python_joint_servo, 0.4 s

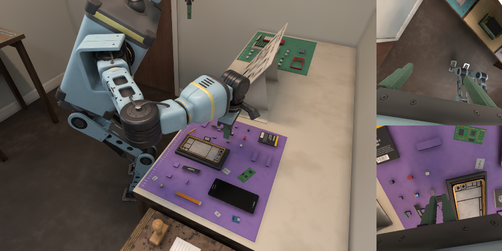R joints 124 70 -90 109 -90 91 -113, 477 -386 63, 1 -1 -100, -47 -88 0, 12. L joints 48 103 7 123 113 -102 35, 345 429 209, 0 0 -100, 0 -100 0, 110. Torso joints 331. Base. Camera 332 -1022 689, 0 74 -68, 100 0 0
right.servo_j([2.163, 1.224, -1.574, 1.906, -1.563, 1.589, -1.975])
right.gripper.move(0.012)
left.servo_j([0.842, 1.793, 0.117, 2.151, 1.978, -1.776, 0.605])
left.gripper.move(0.110)
torso.move(0.331)
base.move(0.000, 0.000, 0.000)

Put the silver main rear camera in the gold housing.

right.servo_j([2.119, 1.345, -1.574, 1.926, -1.589, 1.558, -2.075])
right.gripper.move(0.010)
left.servo_j([0.840, 1.794, 0.118, 2.150, 1.978, -1.775, 0.605])
